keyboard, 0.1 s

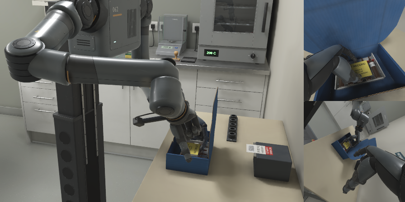R 111 428 809, 38 93 0, 18 -7 98, 71, tips 17 -13 122, 29 105 124, 6 44 75, -13 40 67. L 162 567 1074, -10 91 -41, -99 -6 12, 28, tips 17 -16 124, 26 -76 125, 6 -43 75, -13 -40 66. Base. Camera 613, 0 35 94, 100 -1 0

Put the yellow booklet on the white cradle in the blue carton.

R> d4 r3 w11 i2 q3 l4 x1
